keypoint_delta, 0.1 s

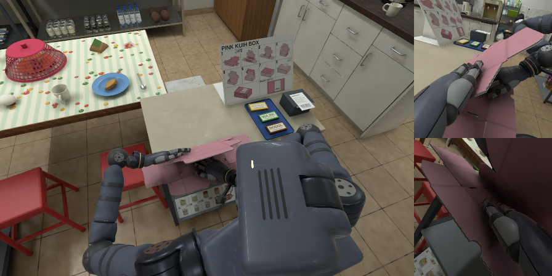R 31 854 420, -20 96 18, -72 -27 64, 30, tips 55 104 74, 27 143 98, 4 154 101, -18 144 98, -40 123 85. L -102 763 398, 67 64 -39, -60 15 -78, 29, tips 55 -104 74, 26 -143 97, 5 -153 102, -18 -145 97, -40 -123 85. Base. Camera 1596, 2 80 60, 100 -3 0

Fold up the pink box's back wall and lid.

R498510503501498498522511480t501500500i499494506m502484515r500494506l500499500 L506507496478523513477525503t500500500i501501501m500500501r500500500l498502501 B500500500
